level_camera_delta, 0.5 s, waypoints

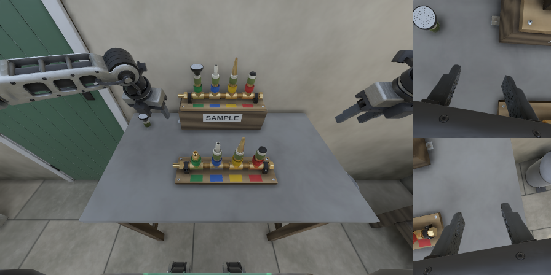R 415 272 309, 0 94 34, 100 0 0, 54. L -176 334 402, 6 93 35, 99 0 -16, 60. Base. Head 0 49. Camera 496, 0 75 66, 100 0 0

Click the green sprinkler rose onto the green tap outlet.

R500500500 L391543580501491500500 B500500500 E500500
